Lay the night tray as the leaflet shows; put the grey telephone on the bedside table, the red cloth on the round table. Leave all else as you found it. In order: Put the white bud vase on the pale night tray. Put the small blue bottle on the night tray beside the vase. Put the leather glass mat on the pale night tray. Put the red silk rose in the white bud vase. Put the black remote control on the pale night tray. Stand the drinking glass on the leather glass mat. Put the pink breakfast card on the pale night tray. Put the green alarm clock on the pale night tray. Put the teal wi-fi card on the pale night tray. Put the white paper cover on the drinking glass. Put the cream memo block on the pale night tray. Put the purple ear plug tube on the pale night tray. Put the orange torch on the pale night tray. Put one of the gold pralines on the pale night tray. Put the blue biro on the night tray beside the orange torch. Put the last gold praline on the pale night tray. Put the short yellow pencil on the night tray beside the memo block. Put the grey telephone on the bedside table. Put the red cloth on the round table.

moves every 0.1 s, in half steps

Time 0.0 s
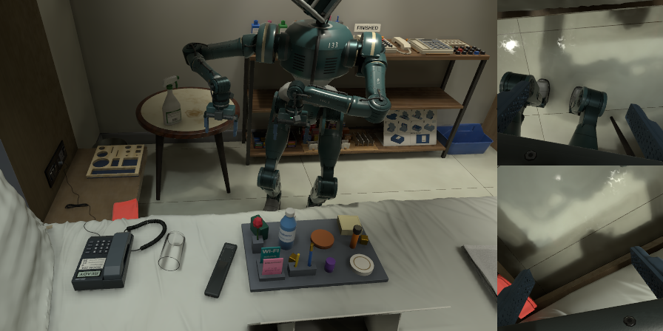C536 R478700586500600501598500481110e443639651 L548694565500600500402500518110e622648552

hold
L502500498
L506496493500504498500
L516488485498508498500e510480492
L524478473497514495500e519462486
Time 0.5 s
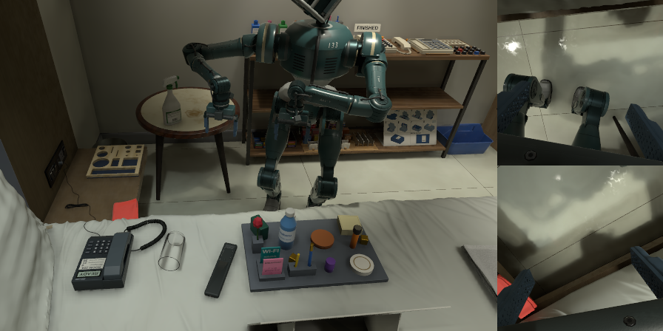C536 R478700586500600501598500481110e443639651 L549693564501600500402501520110e623646552

L535468463495518493500e528450484
L544460457495522493500e534442485
L553450452498526491500e544426485
L560438450498530489500e550412488
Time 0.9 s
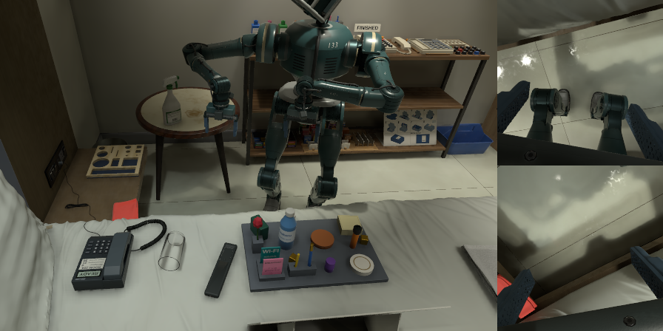C536 R478700586500600501598500481110e443639651 L559684554506600496407507536110e630634548

Re500500500 L564424451498530491500e554408496
L569416456500530492500e558404505
L572410461502532492500e563400514
L572404471503532497500e566402525
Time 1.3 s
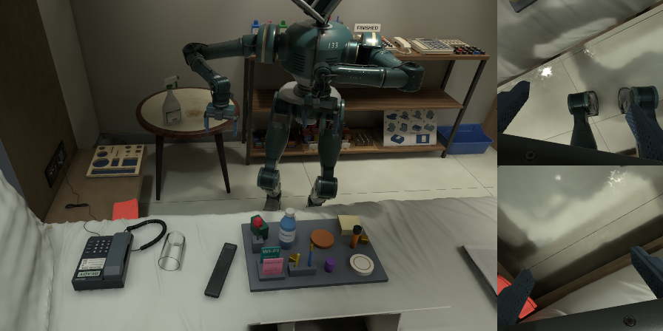C536 R478700586500600501598500481110e443639651 L573667545510599494418512557110e643613549

L570398481504532499500e570408534
L566400490505532503500e569416542
L559402501505532505500e567426548
L555408510505530507500e564434553
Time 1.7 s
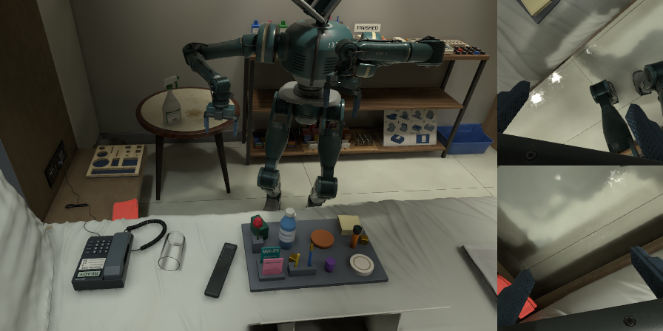C536 R478700586500600501598500481110e443639651 L588645543506600495434508575110e658595558

L549416517502528509500e559444556
L541424519502528511500e554456553
L534434522501526513500e548466550
L528446522502522511500e540476544
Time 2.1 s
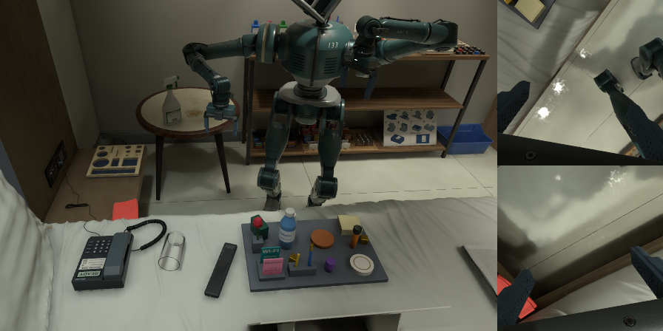C536 R478700586500600501598500481110e443639651 L597628547497600495450503587110e670585570

L522458521500518508500e531484536
L515470516501514506500e523490526
L510480510501508504500e515494516
Le507496508
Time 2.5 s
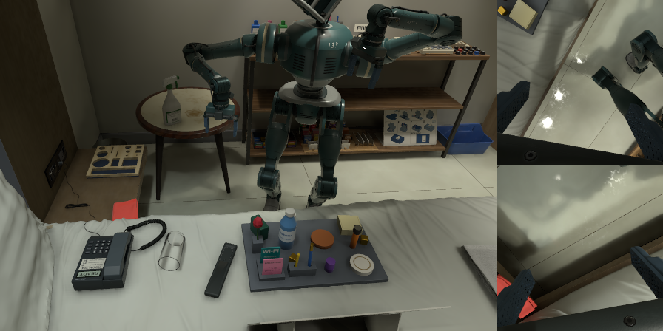C536 R478700586500600501598500481110e443639651 L600621551491600496460500592110e675583576

hold
L498500500500500500500
hold
L500500500
hold
R503498497
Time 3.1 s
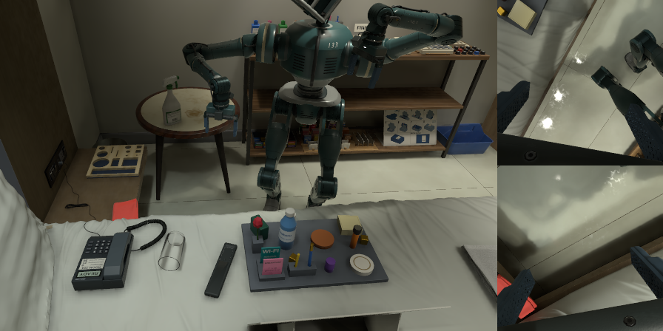C536 R478700586500600501598500481110e443639651 L600621551491599496460500592110e675582576

R506496493498500498500
R508492490497502497500
R511488486497502495500e500502490
R516486481497502493500e500500484
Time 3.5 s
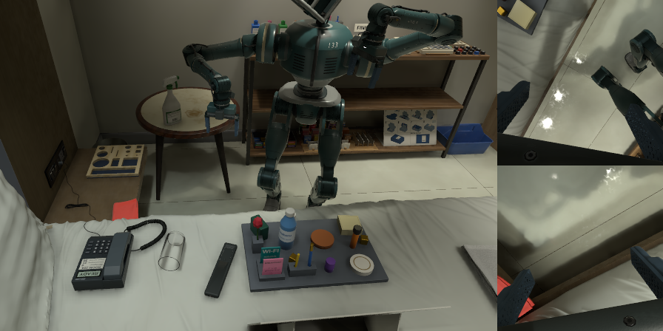C536 R479699584502600499598498480110e443640650 L600621551491599496460500592110e675583576

R520482476495502493500e500502484
R522478472495502493500e500506480
R525474469495500493500e502508474
R528470465494500490500e503506470
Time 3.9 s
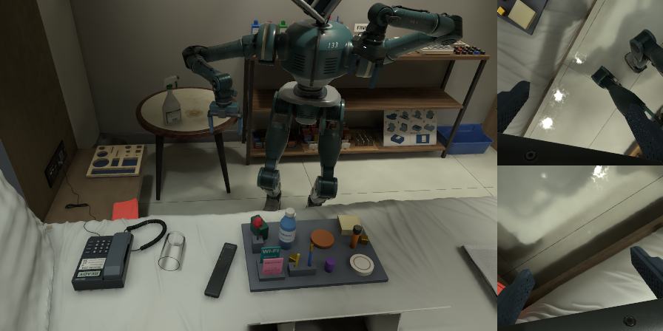C536 R484694578508600496598492479110e444641645 L600621551491599496460500592110e675582576

R532466464494500490500e501502467
R535460463494498490500e502500462
R537452463493498492500e503496460
R539448463493498492500e503490458
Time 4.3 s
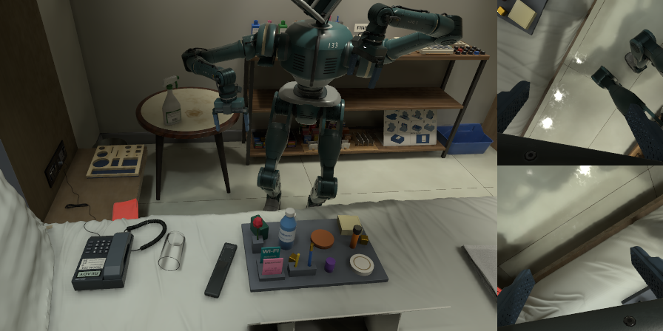C536 R491686570514599492597485481110e444641637 L600621551491599496460500592110e675583576

R539446463493496492500e504484456
R541442464493494492500e504476454
R540438468495494495500e507474450
R539434472495494497500e509470451
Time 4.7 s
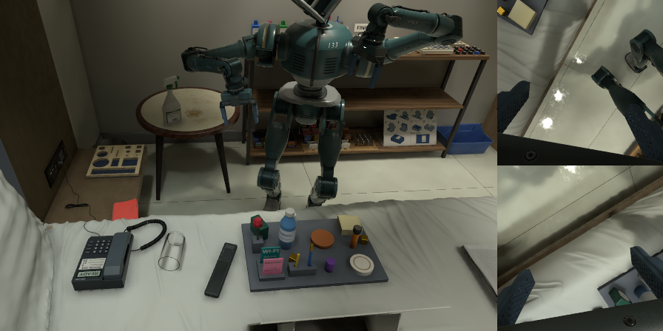C536 R500673562519597488597479485110e445636627 L600621551491599496460500592110e675582576

R538432476494494499500e508460455
R536430477494494501500e509450457
R533430483495494503500e511448459
R532430486495496505500e512444464 Le500500500
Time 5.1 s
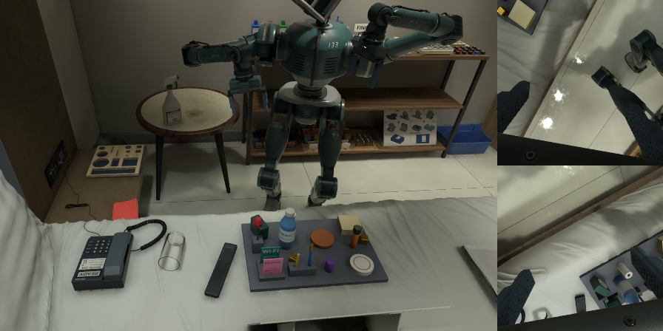C536 R508658558519597485597479490110e448626618 L600621551491599496460500592110e675582576

R528432492494496507500e515440469
R526432495494496507500e516438475
R523436499496498509500e514440481
R520438500496500509500e518436485
